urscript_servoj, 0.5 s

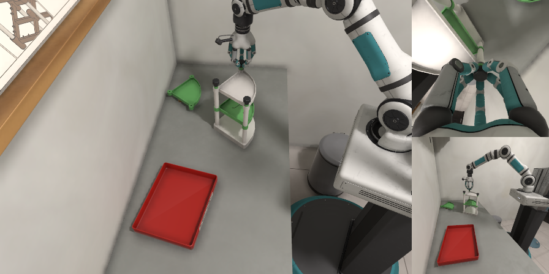R joints 21 43 75 0 62 82, 664 -229 295, -1 0 -100, -22 -97 0, 25, tips 0 -20 146, 19 -6 146, 12 17 146, -13 17 146, -19 -7 146. Torso joints 706. Base. Camera 233 787 1110, 34 -54 -77, -88 -48 -5
servoj([0.3622, 0.7522, 1.3089, -0.0033, 1.0834, 1.4351])
rq_move(215)
set_thumb([0.000, -0.020, 0.146])
set_index([0.019, -0.006, 0.146])
set_middle([0.012, 0.017, 0.146])
set_ring([-0.013, 0.017, 0.146])
set_little([-0.019, -0.007, 0.146])
set_torso([0.706])
set_base([0.000, 0.000, 0.0000])

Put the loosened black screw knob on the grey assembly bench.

servoj([0.3630, 0.7456, 1.3182, -0.0003, 1.0740, 0.3954])
rq_move(241)
set_thumb([0.000, -0.008, 0.140])
set_index([0.004, -0.002, 0.137])
set_middle([0.003, 0.004, 0.138])
set_ring([-0.002, 0.003, 0.138])
set_little([-0.005, -0.001, 0.138])
